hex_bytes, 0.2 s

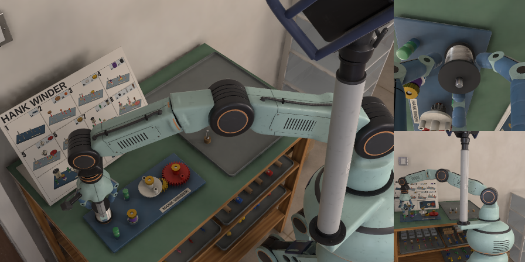R -259 1092 660, 0 100 -1, -35 1 94, 49, tips 0 -33 147, 27 16 147, -29 16 147. Base. Camera 1162, 0 76 65, 100 0 0

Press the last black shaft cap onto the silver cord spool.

7F88027508008008009658008008008008008008127FC7FF800800800
